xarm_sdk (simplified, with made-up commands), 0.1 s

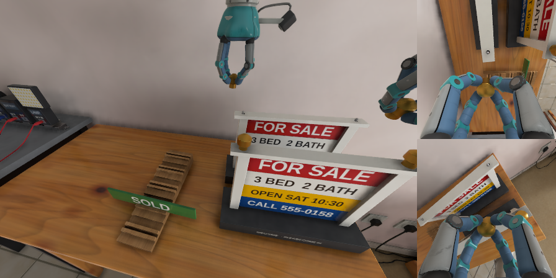R 462 -131 336, 43 13 -89, -80 -41 -45, 21, tips 0 -17 123, 17 0 123, 0 18 123, -17 0 123. L 516 145 329, -1 1 -100, -54 -84 -1, 21, tips 0 16 123, 18 0 123, 0 -18 123, -17 0 123. Base. Head 26 37. Camera 155 37 428, 72 35 -60, 44 -90 0
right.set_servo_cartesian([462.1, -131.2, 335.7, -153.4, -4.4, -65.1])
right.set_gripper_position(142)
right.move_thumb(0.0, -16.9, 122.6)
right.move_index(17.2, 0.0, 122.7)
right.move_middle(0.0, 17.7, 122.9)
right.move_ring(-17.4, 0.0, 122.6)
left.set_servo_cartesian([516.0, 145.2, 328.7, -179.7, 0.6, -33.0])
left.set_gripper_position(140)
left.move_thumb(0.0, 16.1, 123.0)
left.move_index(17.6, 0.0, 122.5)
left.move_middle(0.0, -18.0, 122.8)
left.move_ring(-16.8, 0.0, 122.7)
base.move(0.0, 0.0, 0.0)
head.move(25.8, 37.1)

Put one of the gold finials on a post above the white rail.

right.set_servo_cartesian([463.1, -128.1, 336.1, -153.4, -4.5, -65.0])
right.set_gripper_position(42)
right.move_thumb(-1.0, -5.8, 116.6)
right.move_index(2.1, -1.0, 115.5)
right.move_middle(-3.0, 0.9, 114.1)
right.move_ring(-2.4, -1.0, 115.6)
left.set_servo_cartesian([519.9, 133.1, 329.1, -179.7, 0.6, -34.5])
left.set_gripper_position(41)
left.move_thumb(0.0, 4.7, 117.6)
left.move_index(3.5, 0.0, 115.7)
left.move_middle(-2.0, -2.0, 114.8)
left.move_ring(-1.1, 0.0, 114.5)
base.move(1.1, -1.6, 1.6)
